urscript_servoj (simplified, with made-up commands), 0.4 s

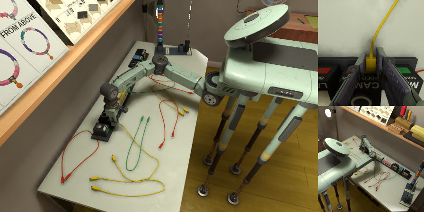R joints 17 102 -87 86 100 -93 66, 731 260 54, 2 0 -100, -8 100 0, 19. Torso joints 583. Base. Camera 262 877 984, 21 -64 -73, -95 -31 -1
servoj([0.2915, 1.7790, -1.5120, 1.5084, 1.7527, -1.6312, 1.1505])
rq_move(214)
set_torso([0.583])
set_base([0.000, 0.000, 0.0000])

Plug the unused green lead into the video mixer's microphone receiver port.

servoj([0.2927, 1.7867, -1.5026, 1.5109, 1.7600, -1.6403, 1.1540])
rq_move(184)
